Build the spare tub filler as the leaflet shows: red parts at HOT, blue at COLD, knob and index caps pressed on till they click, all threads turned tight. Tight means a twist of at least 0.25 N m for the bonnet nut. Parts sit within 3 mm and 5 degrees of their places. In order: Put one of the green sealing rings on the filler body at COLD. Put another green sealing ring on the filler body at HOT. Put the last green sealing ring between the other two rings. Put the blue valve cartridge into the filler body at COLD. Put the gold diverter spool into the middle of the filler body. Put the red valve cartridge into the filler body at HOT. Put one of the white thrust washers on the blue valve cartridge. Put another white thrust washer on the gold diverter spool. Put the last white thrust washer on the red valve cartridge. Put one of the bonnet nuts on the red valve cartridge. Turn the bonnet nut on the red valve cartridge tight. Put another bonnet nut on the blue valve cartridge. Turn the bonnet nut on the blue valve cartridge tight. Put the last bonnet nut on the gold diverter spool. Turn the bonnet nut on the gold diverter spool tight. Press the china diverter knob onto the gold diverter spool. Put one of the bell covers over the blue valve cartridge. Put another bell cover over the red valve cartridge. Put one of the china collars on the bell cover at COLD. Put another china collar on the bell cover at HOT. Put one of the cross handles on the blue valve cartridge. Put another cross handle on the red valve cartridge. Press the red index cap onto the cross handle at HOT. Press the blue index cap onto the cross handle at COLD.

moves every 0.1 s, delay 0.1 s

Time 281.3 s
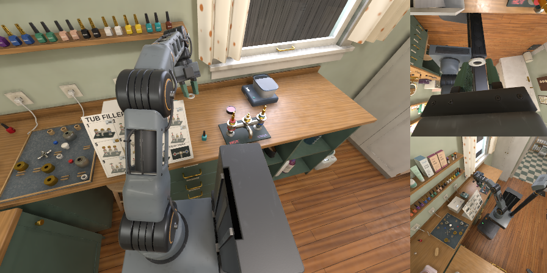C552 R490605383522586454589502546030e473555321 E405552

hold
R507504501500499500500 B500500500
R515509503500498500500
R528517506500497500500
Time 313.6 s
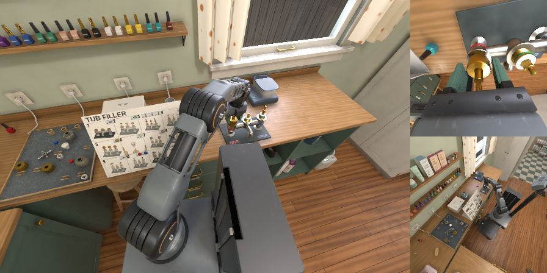C552 R540656397499600499592501539052e502573328 E405552

R500500500500440500500
R500500500500440500500
R500499500500440500500
R500499500500440500500
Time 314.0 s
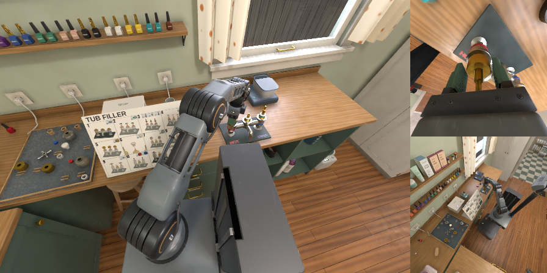C552 R540656397499600499527501596052e502574329 E405552

R500500500500440500500
R500500500500440501500
R500500500500444501480
R500500500500464500500
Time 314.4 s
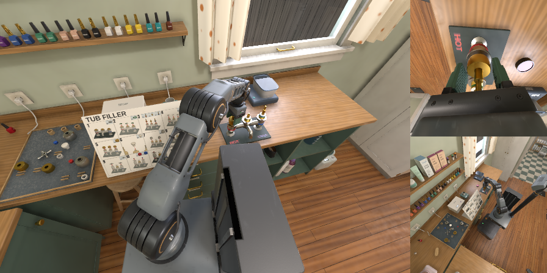C552 R540656397499600499452501588052e502574329 E405552

hold
R500500500500498500500
hold
R500500499
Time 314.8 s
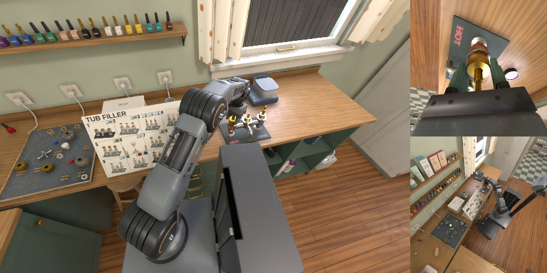C552 R540656397500600499427500568044e502574329 E405552

R500500499500504500500
R500500499500525500500
R500500499500547500500
R500500499500559500500
